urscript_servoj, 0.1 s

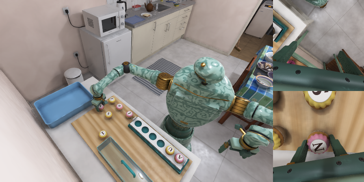R joints 110 101 -106 87 118 -97 110, 338 -649 848, 1 0 -100, 100 -7 1, 56. L joints 139 60 -105 130 151 -112 116, 381 243 1024, 0 0 -100, -21 98 0, 110. Torso joints 233. Base. Camera 860 -144 1770, -64 -25 -72, -41 91 5
servoj([1.9279, 1.7675, -1.8491, 1.5248, 2.0665, -1.6996, 1.9182]) # right
rq_move(125) # right
servoj([2.4227, 1.0522, -1.8297, 2.2698, 2.6314, -1.9584, 2.0312]) # left
rq_move(0) # left
set_torso([0.233])
set_base([0.000, 0.000, 0.0000])

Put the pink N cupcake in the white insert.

servoj([1.9268, 1.7688, -1.8497, 1.5272, 2.0657, -1.6980, 1.9186]) # right
rq_move(135) # right
